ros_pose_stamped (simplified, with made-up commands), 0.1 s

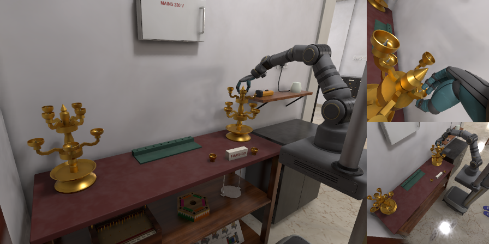R 603 -24 284, 9 4 -100, 76 64 9, 21, tips 13 22 105, 20 56 106, 5 56 105. Base. Camera -303 977 523, 80 -51 -32, -53 -85 1
pose: {position: {x: 0.6025, y: -0.0243, z: 0.2845}, orientation: {x: 0.421, y: 0.906, z: 0.035, w: 0.032}}
gripper: {position: 0.0212}
thumb: {thumb_x: 0.0129, thumb_y: 0.0225, thumb_z: 0.1047}
index: {index_x: 0.0198, index_y: 0.0564, index_z: 0.1055}
middle: {middle_x: 0.0050, middle_y: 0.0561, middle_z: 0.1052}
base: {forward: 0.0000, left: 0.0000, turn_left: 0.000}

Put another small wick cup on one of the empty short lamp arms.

pose: {position: {x: 0.6023, y: -0.0238, z: 0.2955}, orientation: {x: 0.421, y: 0.906, z: 0.035, w: 0.031}}
gripper: {position: 0.0218}
thumb: {thumb_x: 0.0131, thumb_y: 0.0221, thumb_z: 0.1047}
index: {index_x: 0.0198, index_y: 0.0567, index_z: 0.1055}
middle: {middle_x: 0.0050, middle_y: 0.0564, middle_z: 0.1052}
base: {forward: 0.0000, left: -0.0001, turn_left: 0.000}
